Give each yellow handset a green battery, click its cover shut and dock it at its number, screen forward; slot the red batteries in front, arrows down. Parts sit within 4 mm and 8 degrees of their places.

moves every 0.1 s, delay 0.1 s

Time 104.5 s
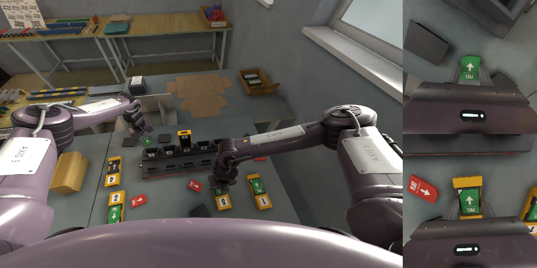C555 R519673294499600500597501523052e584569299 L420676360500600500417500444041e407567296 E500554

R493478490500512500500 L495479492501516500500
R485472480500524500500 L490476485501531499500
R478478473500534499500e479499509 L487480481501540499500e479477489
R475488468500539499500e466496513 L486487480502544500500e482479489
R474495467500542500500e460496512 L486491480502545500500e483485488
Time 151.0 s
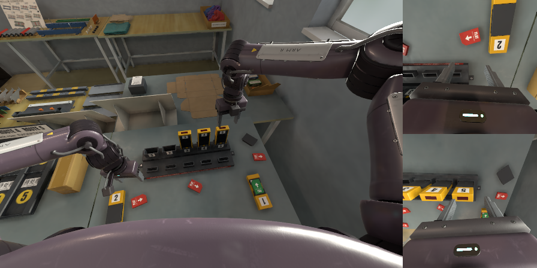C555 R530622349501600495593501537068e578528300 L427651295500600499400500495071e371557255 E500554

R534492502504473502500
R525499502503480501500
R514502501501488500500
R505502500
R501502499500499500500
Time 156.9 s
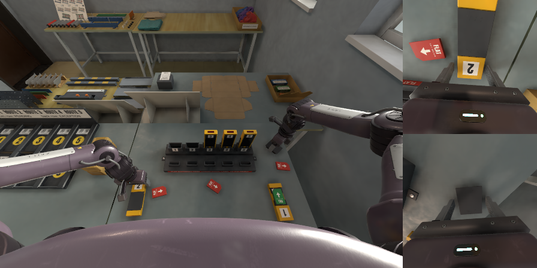C555 R599677350500600500576500565074e602562288 L425677296500600500400500495074e374566261 E500554

R500499499501500500460
R500498498501500500460
R500499498500500500460
R500499499500500500490
R500496499500500500490 L500495499497500500500
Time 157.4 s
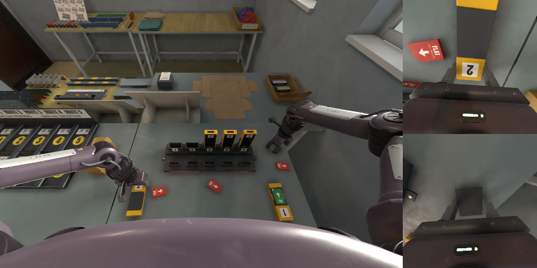C555 R599677350500600500576500565057e603562289 L425677296500600500400500495058e374566261 E500554

R500490499500500500490 L500487497492500499500
R498482489500503500500 L501477494486500499500
R494473471501508499500 L501469489481500499500e509491521
R490473454501513498500 L502464483477500499500e511489524
R488480443501516498500 L502462476475500499500e513487526
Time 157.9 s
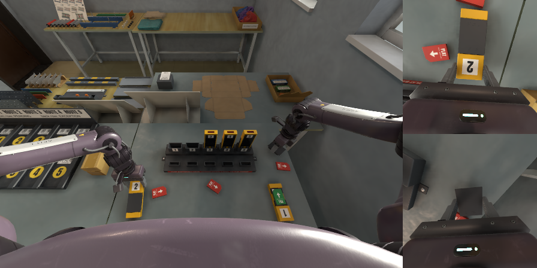C555 R596667338502600501583498556057e614555278 L426664292502596472400500495058e377562268 E500554

R487488438502518498500 L502464472474500499500e514484525
R486492438502518498500 L501468470475500499500e516479527
R485496438502518498500 L501475472479500499490e515479523
R485499437502518498500 L500482477483500500490e514486518
R486501441502517499500e510502468 L499488484489500500490e510491513
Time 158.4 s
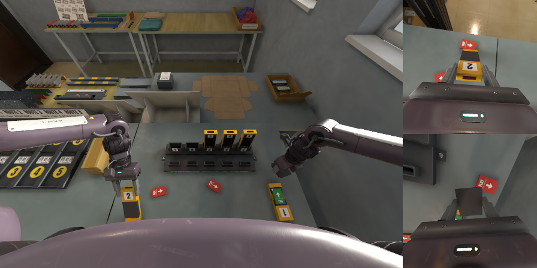C555 R589662305507600505597492525057e626554254 L426649278503577437400500495058e383552279 E500554

R487504446502516499500
R489508457502513499500
R493512470501508499500 L500500499499500500500
R496511483500504500500
R499507494500502500500
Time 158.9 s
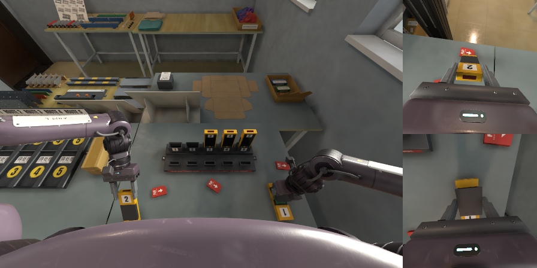C555 R584667286510599506599490504057e628556245 L426648277503574433400500495058e384551281 E500554

R500503499
R500501499
hold
hold
hold
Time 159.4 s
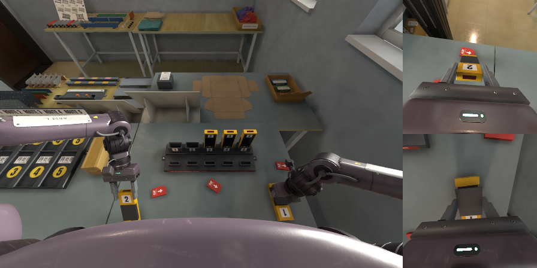C555 R584668285510599506599490504057e628556246 L426648277503574433400500495057e384551281 E500554

hold
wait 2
L500493498
L501486500501502498500e501488500
L509476509504510491500e507474505
L517469519507520484500e514464510
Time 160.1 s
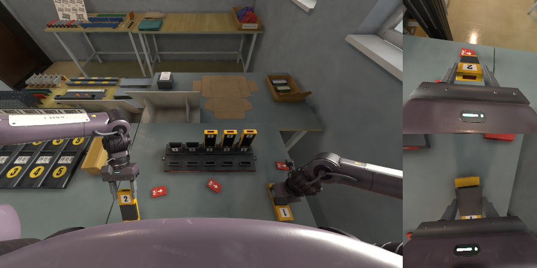C555 R584668285510599506599490504057e628556246 L427644277504575434400503498057e385546280 E500554

L523471525509527480500e516469511
L526477528510531478500e516478511
L527482529510534477500e516483511
L526485530511535478500e517485511
L526487530511536479500e519485512
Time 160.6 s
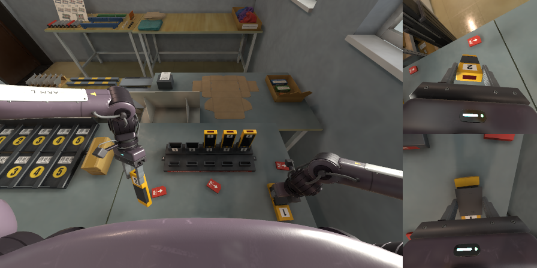C555 R584668285510599505599490504057e628556246 L440631293502585448423535554058e392533286 E500554

L526488530511537481500e520485512
L527489530511538482500e523486512
L528490530511538484500e522489511
L527490531511539485500e522492511
L526491531511540487500e522491510
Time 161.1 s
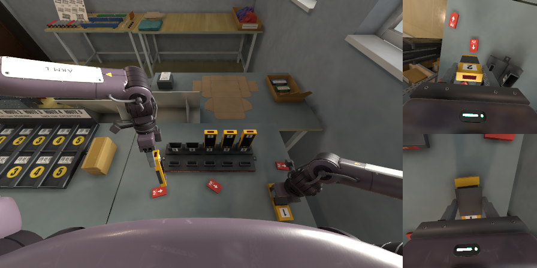C555 R584668285510599505599490504057e628556245 L455626310501594465492535594057e404526292 E500554

L526492530511540488500e525488509
L527492530511541490500e527487508
L527493531511541492500e529488508
L526494530511541493500e530490507
L526495530510542494500e531490505
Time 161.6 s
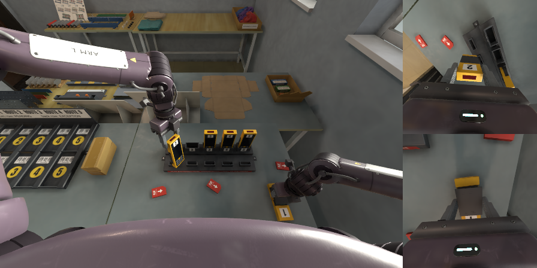C555 R584669285510599506599490504057e628556246 L471622328500599485567511574057e418519296 E500554

L525496530510541496500e532492505
L523497528510538498500e527498506
L521499524509534499500e522504507
L516502518507526500500
L510504512505518500500
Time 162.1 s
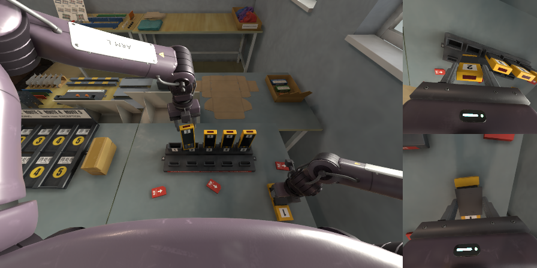C555 R584669285510599506599490504057e627556246 L484622343500600502599500512057e432518298 E500554

L504505505502509500500
L500503500
L498501498
hold
hold
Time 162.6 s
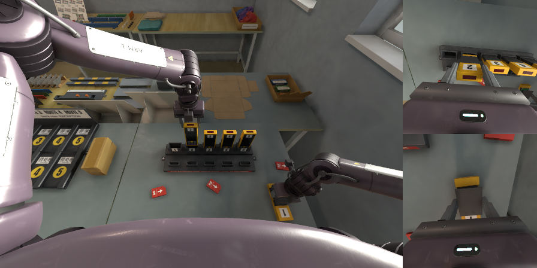C555 R584669285510599505599490504057e627556246 L486624346500600505600500500057e433519299 E500554

hold
hold
hold
L498498499
hold
L498498498
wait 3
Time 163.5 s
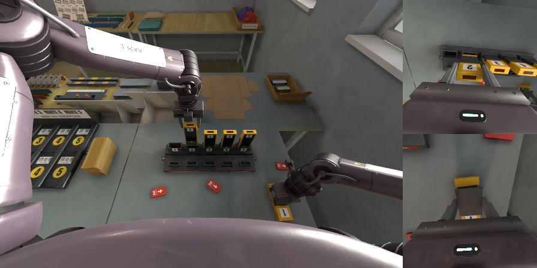C555 R584669285510599505599490504057e627556246 L486624345500600505600500500057e433519299 E500554

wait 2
R497499498 L494502499500500494500e482509501
R496499498500499499500 L491505499500500490500e466516501
R496503499 L491508499500500493500
R497507499 L495510499
R500507498 L497506498
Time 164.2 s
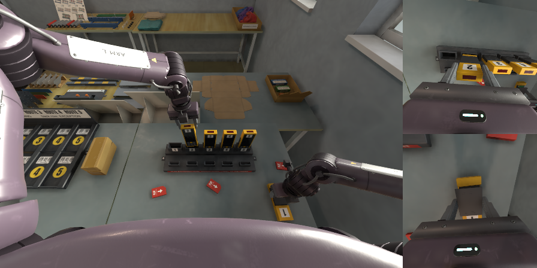C555 R583670285511599505599489504057e628557248 L483628346509599505600491501057e425524299 E500554

R502504498 L497501498
R503501498 L502502498500500505500
R503500499500500501500 L508506498500500510500
R502501500500500506500 L507511498500500508500
R501502501500500510500 L503514499
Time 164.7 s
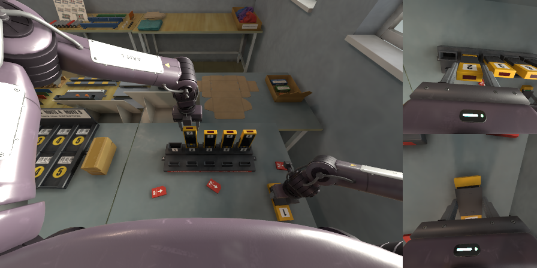C555 R584672285506600505600494504057e627556245 L485631345499600505600501500057e432525302 E500554

R499502500501499507500 L500514499
R498501499502499502500 L498512499
R499500497502500500500 L498507499
R499500496500500500500
R500502496496500500500
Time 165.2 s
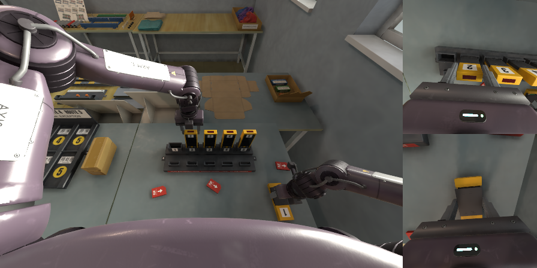C555 R584673285500600507600500505057e628556241 L486636346500600505600500500058e434528303 E500554

R500503498493500500500
hold
R499500500
R499502500500500500500
R499505500 L500502498501500501500
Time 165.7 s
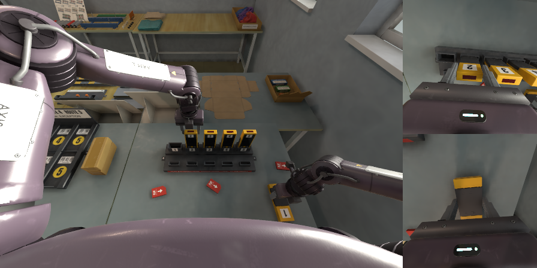C555 R584674284500600500600500505057e628557245 L486636346500600505600500500058e434528303 E500554

R499506500
R499507499
R499507500
R499506500
R500502500
R500498500
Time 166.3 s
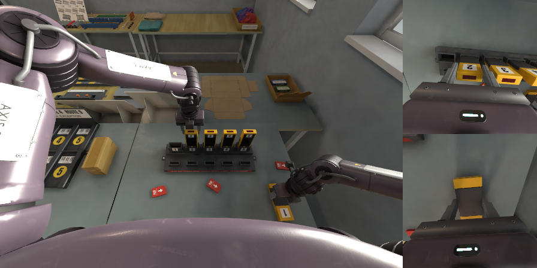C554 R584674285500600500600500505057e628557246 L486636346499600505600501500058e434528304 E500554

R499495500
R499493500
R499494499
hold
hold
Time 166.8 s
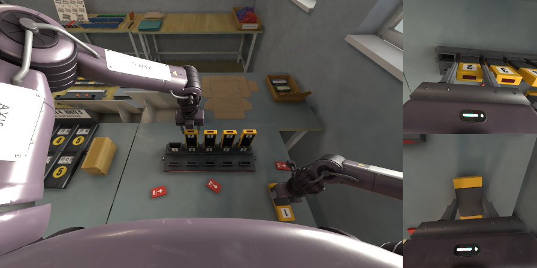C555 R584672284500600500600500505057e628556244 L486636346499600505600501500058e434528303 E500554

hold
R499502500
R499504499500500500514 L499503499501500500510
R499503499
hold
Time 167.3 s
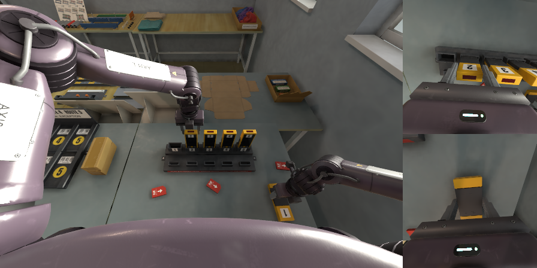C555 R584674284499600500600500505057e627557245 L486636346499600505600501500058e434528303 E500554

hold
hold
L499499498
R499498498 L499498497
R499493498 L499493497
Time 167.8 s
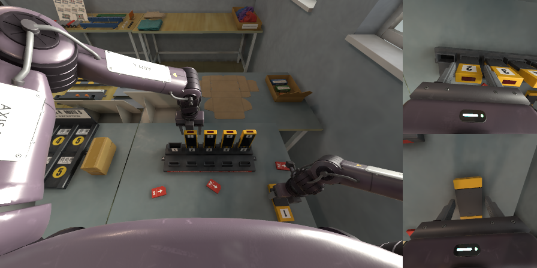C555 R584674284499600500600501505071e627557244 L486637345499600506600501500068e434528303 E500554

R500486498 L498487495500501500500
R506471494 L496477488500507501500
R513459490 L493471480500515503500
R521458484 L488482470499527505500
R525465480 L484500463499536507500
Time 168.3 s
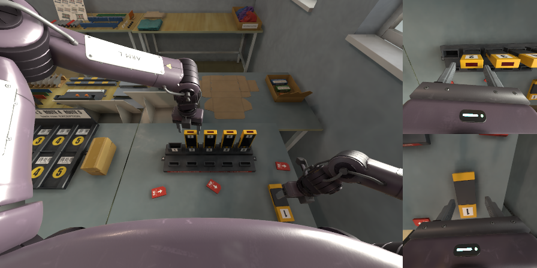C555 R590657280499600501600501505071e628554226 L483627337496600506597505477068e430519299 E500554

R523477482499500499500 L482513463498540507500e495497497
R518487487 L482517464497541508500e496502500
R510495493 L482520465496540508500e496507503
R505500497 L482522464496540508500e501506504
L483523463495539508500
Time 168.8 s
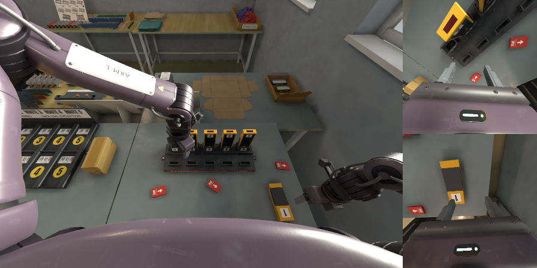C555 R598651275500600500600500505071e626553213 L474637318486599508551514415068e428519299 E500554

L483524463494539508500
L483528464494538508500e504522510
L484530465494536507500e494541514
L485532470493532506500e492548513
L487532476494527506500e498542511
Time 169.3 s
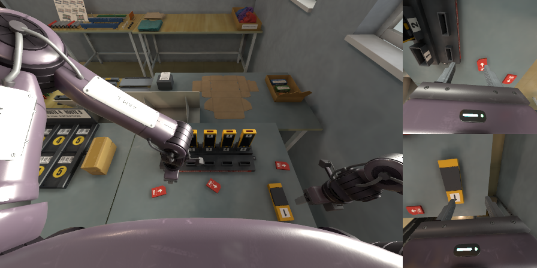C555 R598651275500600500600500505071e626553213 L466650301479597509488506401068e429529303 E500554

L491528483496518504500e506531507
L496522489498510502500e505523504
L499513494499504501500e500519502
L499506497e495514500
L498502499
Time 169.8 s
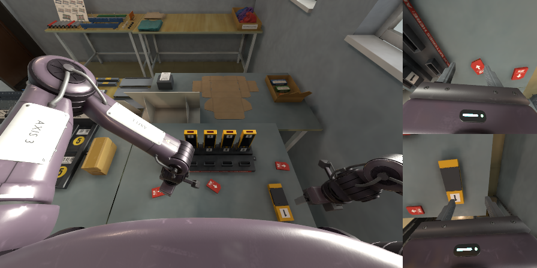C555 R598651275500600500600500505071e626553213 L463663294475596509464499407068e428547306 E500554

hold
L499499500
hold
hold
hold
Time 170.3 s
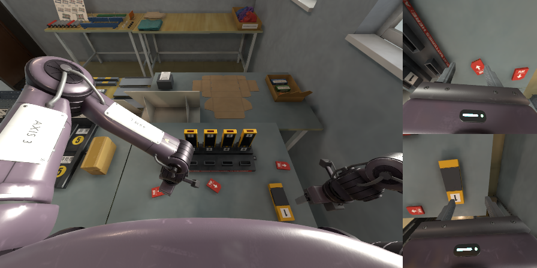C555 R599650275500600500600500505071e626553213 L463662294475597509465499406068e428546306 E500554

B497502505
B489506518
B477511535
B467515550
B461517559
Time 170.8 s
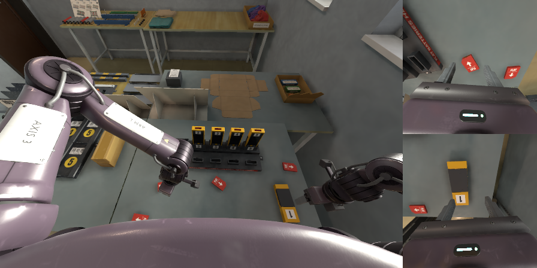C555 R598650273500600500600500505071e625553210 L462662293475596508465499406068e426546304 E500554

B460517560
B463516554
B471513544
B483508528
hold
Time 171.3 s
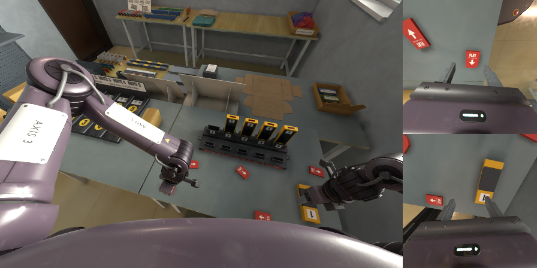C554 R599650276501600500600499505071e628553215 L464662295476597509465500406068e430546308 E500554

hold
hold
hold
hold
hold
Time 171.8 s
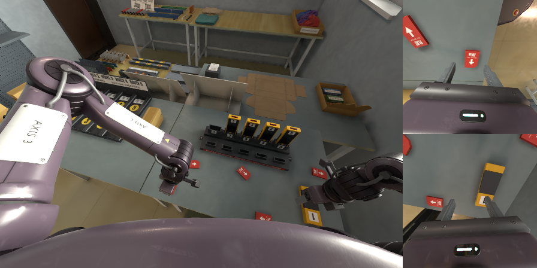C555 R598650275500600500600500505071e626553212 L463662294475597508465499406068e428546305 E500554

hold
hold
hold
hold
R502499496500502500503 L499501499499500498490e492503499
